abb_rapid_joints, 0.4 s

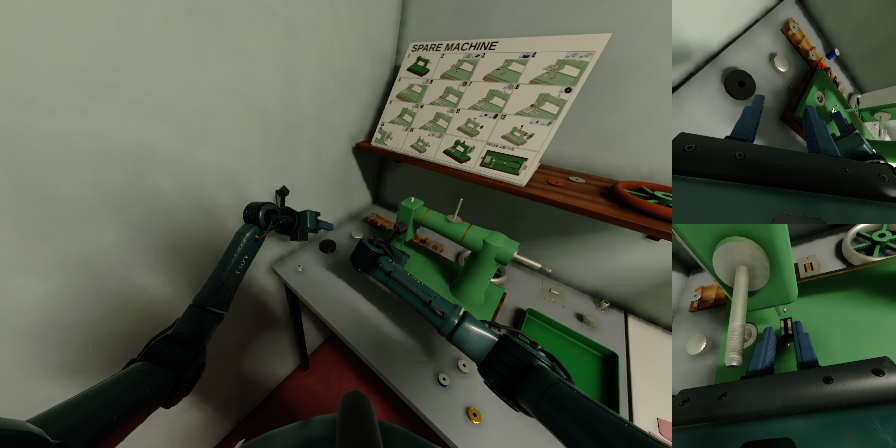R joints 45 8 -55 77 -17 -92 -97, 617 -138 883, 68 -50 -54, -61 -79 -3, 22. L joints 37 11 -19 86 -139 68 14, 634 86 946, 60 -54 -59, -30 -84 46, 47. Torso joints 402. Base. Head 4 36. Camera 116 7 1345, 80 6 -59, 7 -100 0
T_ROB_R: MoveAbsJ [44.6,8.1,-55.0,77.0,-17.2,-91.9,-97.1], vmax, fine, tool0;
T_ROB_R: g_MoveTo 21.6;
T_ROB_L: MoveAbsJ [37.1,11.2,-18.7,86.4,-138.5,67.6,14.0], vmax, fine, tool0;
T_ROB_L: g_MoveTo 46.7;
Set_torso [401.8];
Set_base [0.0,0.0,0.0];
Set_head [4.1,36.3];

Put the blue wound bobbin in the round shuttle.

T_ROB_R: MoveAbsJ [38.1,21.1,-56.8,94.4,-16.9,-78.3,-97.3], vmax, fine, tool0;
T_ROB_L: MoveAbsJ [37.1,11.2,-18.8,86.4,-138.6,67.6,14.0], vmax, fine, tool0;
